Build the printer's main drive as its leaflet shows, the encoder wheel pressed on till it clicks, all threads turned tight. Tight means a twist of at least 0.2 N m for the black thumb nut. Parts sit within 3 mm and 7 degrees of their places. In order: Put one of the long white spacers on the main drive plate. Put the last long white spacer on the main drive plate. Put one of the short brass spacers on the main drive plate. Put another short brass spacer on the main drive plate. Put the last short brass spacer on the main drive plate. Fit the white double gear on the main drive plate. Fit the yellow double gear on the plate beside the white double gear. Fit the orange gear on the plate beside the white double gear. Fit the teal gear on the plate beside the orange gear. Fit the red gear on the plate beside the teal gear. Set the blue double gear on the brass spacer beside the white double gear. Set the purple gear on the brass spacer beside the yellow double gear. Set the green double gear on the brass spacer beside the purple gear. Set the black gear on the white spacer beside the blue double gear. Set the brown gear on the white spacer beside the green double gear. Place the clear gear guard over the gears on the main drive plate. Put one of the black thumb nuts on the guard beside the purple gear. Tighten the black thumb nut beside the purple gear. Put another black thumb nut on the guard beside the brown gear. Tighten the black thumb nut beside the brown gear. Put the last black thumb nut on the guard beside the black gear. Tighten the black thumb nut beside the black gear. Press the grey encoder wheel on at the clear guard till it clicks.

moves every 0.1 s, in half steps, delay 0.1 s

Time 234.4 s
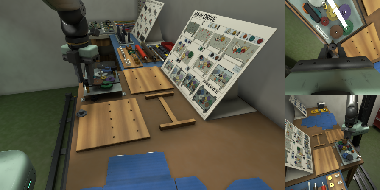C533 R451576386500600500597500476031e436471310

R500500500500390500500
R500500500502392499500
R502500499502392499500
R500500500500392500500
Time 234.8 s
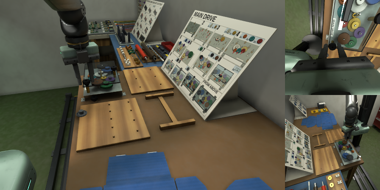C533 R451576386500600501583500556031e441472308

R500500500499392498500
R500500500499390498500
R500500500500390500500
R502500499500392500500
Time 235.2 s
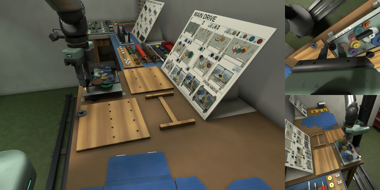C533 R450576386500600500513500599031e447474307

R500500500500392500500e544518490
R500500500500398500500
R502500499500438500500
R497500499500480500500
